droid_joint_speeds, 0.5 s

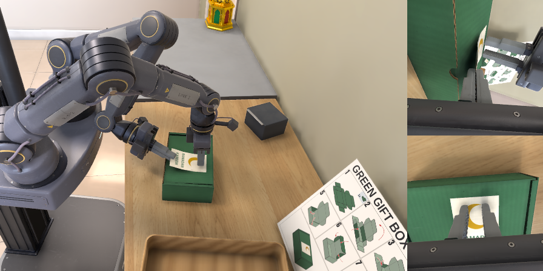R joints -14 51 11 85 -35 54 40, 518 -37 95, 5 0 -100, 6 -100 0, 20. L joints -20 70 16 133 19 -94 68, 427 -38 94, 91 -29 -29, 31 2 95, 0. Torso joints 469. Base. Camera 507 -795 842, 1 76 -65, 99 6 9

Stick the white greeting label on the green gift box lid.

[0.00, 0.06, -0.02, 0.00, -0.02, -0.06, 0.01, 0.82, 0.00, 0.00, 0.00, 0.00, 0.01, 0.01, 0.00, 0.89, -0.001, 0.000, 0.000, 0.000]
